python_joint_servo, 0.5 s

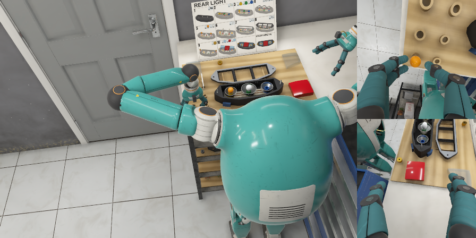R joints 97 98 -90 97 147 -78 -2, 404 -320 1039, -12 65 -75, 98 19 0, 126, tips 0 -75 145, 12 74 147, -12 74 147. L joints 79 94 -66 143 -86 80 -13, 296 273 945, 0 1 -100, 15 -99 -1, 34, tips 0 26 145, 12 -25 147, -12 -25 146. Torso joints 466. Base. Camera -637 251 2099, 61 7 -79, -5 -99 -12
right.servo_j([1.698, 1.714, -1.578, 1.691, 2.565, -1.359, -0.040])
right.gripper.move(0.126)
right.move_thumb(0.000, -0.075, 0.145)
right.move_index(0.012, 0.074, 0.147)
right.move_middle(-0.012, 0.074, 0.147)
left.servo_j([1.384, 1.634, -1.160, 2.489, -1.500, 1.390, -0.230])
left.gripper.move(0.034)
left.move_thumb(0.000, 0.026, 0.145)
left.move_index(0.012, -0.025, 0.147)
left.move_middle(-0.012, -0.025, 0.146)
torso.move(0.466)
base.move(0.000, 0.000, 0.000)

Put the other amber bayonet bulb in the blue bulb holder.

right.servo_j([1.693, 1.709, -1.581, 1.687, 2.565, -1.357, -0.042])
right.move_thumb(0.000, -0.075, 0.146)
left.servo_j([1.387, 1.623, -1.212, 2.490, -1.540, 1.362, -0.221])
torso.move(0.467)
